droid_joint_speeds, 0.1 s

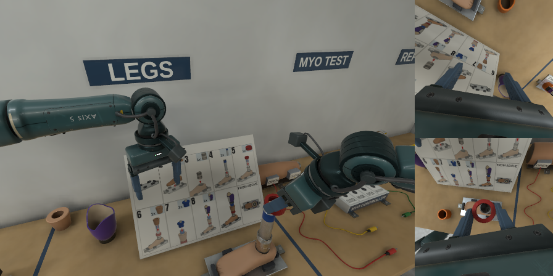R joints 98 47 -95 118 -97 58 25, 460 -78 239, 34 41 -85, 76 -65 -1, 47. L joints 105 46 -100 102 -80 90 -79, 460 205 238, -1 1 -100, -71 70 1, 88. Torso joints 395. Base. Camera 119 17 571, 87 16 -47, 19 -98 0

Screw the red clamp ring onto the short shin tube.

[-0.06, -0.03, -0.01, -0.03, -0.08, -0.08, 0.02, 0.66, 0.00, 0.00, 0.00, 0.00, 0.00, 0.00, 0.00, 0.20, 0.000, 0.000, 0.000, 0.00]
